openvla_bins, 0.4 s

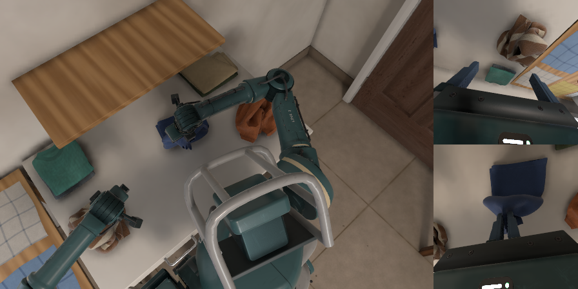R -120 -39 1082, -18 17 97, 81 -53 25, 9. L -319 176 915, -33 16 93, -63 70 -34, 110. Base. Camera 1891, 1 -43 -90

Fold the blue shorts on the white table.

109 106 142 129 128 129 12 128 128 128 128 128 128 255 128 128 128
